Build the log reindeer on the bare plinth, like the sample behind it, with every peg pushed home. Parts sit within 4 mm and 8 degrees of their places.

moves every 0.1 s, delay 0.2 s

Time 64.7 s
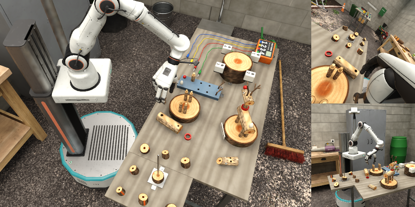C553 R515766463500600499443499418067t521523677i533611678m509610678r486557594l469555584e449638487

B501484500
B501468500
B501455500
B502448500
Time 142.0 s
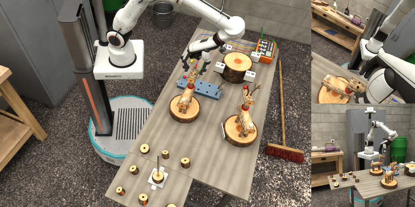C553 R549729478493598483409501541059t521526677i533606678m509606678r486557593l469555585e493637512

hold
Rt501498500i500504501m500498499
Rt500488502i497516503m499480488
Rt500476502i494525502m499461462
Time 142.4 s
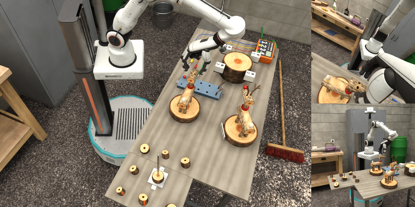C553 R549729478493598483409500541059t521526677i533607679m509605678r486557593l469555585e493637512

Rt500467499i493532498m500462447
Rt501476497i492525495m502482451
Rt500483497i494514496m501498472
Rm500499485
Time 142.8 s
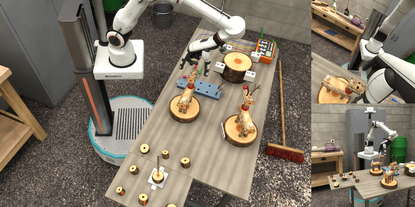C553 R549729478493598483409500541089t521493677i525644678m508562621r486557593l469555585e493637512

Rm500499493
Rt500502501i499498501
R498500503500499500500t500508501i499492501
R497501507500497500500t500513501i500490501
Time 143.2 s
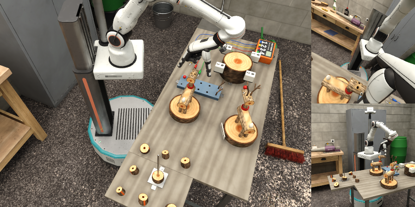C553 R549729478493598483409500541098t521485675i522647677m509562606r486557593l469555585e493637512

R497501512501495500500t500513501i500488501
R497502515502494499500i500488500
R497504516503492499500i500489500
R496506518503491499500i500490500
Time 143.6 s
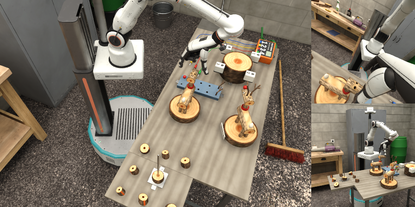C553 R549730482494599484406500535075t521500679i521630678m509562606r486557593l469555585e492636514

R496508519503490499500t500501498i500489500
R496510519504490500500t500508499i500489499
R496513517504490500500t500510500i500489492
R496515516504490500500t500511500i501488483
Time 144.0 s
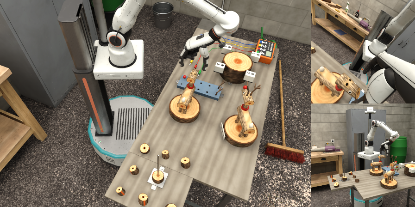C553 R548733489497599487403500523067t521502677i521618678m509562606r486557593l469555585e490634517

R496515516504490500500t500511500i502489481
R497516515503490499500t500510498i502490488
R497517515503489499500t500509493i501496495
R497517514504489500500t501510486i501498499
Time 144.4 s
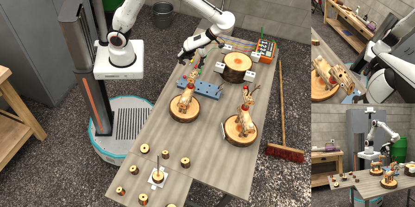C553 R547741497499600492400499505041t521518676i523599657m509562606r486557593l469555585e490634521

R497517515504490500500t501511481i500497500
R497518514504490500500t502511485
R497518513504490500500t501508494i500499500
R497518513504490500500t500501502i501495498m500500498r499500499l501501499
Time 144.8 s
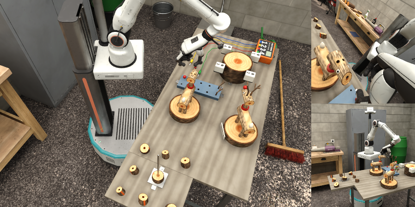C553 R546749504499600497401499489025t523533657i524596657m509562606r486557593l469555585e491634524

R497518512503490500500t500497500i500499500m500500499r499500500l501500500
R497519512503490500500t500499498m500500501
R498520511504489501500m500500501r500500501
R498520510504489501500t501505499
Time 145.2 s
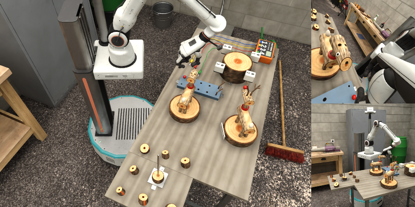C553 R546757509499600501403499476023t523534656i524594656m509562604r486557593l470555584e492635525

R498520510503490501500t501507498i501494498m500500498r500501498l500501499
R498520510503490501500t500502500i500499500m500500499r500500499l500500499
R498520509503490500500t500500501i500501500m500500501r500500501l500500501
R498519508503490500500t500499501
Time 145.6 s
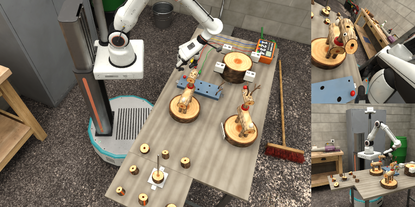C553 R545767515496600506409499458016t524540654i525592656m509562604r486557593l470556584e497638528

R498517507503491501500r500500501
R498516506503493501500
R499515505502494500500
R499513504502495500500
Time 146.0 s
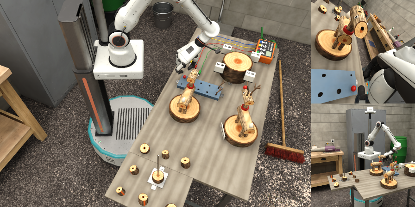C553 R545775518493599510415499447018t524539655i524595656m509562606r486557594l469555585e500640531

R498512503501497500500
R499511501501498500500
R499510500
R499509500
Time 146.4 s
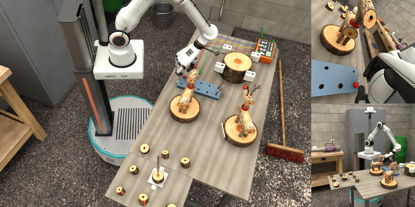C553 R544781520492599511418500442018t524539655i524595656m509562606r486557594l469555585e502642532

R499507500
R499505500
R499503499
hold
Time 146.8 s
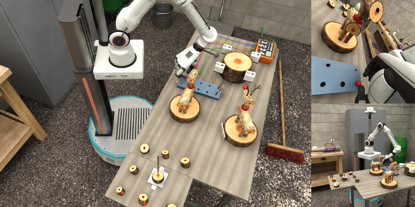C553 R544785520492599511419500442018t524539655i524595656m509562606r486557594l469555585e505644532

hold
R500504500500499500500
R500509500
R500511500
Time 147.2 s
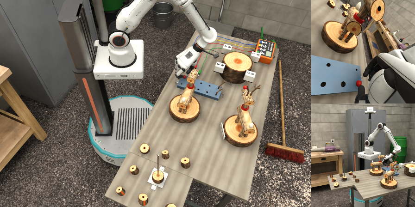C553 R545786520492599511419500441018t524539655i524595656m509562606r486557594l469555585e506644532

R500509500
R499505500
hold
hold
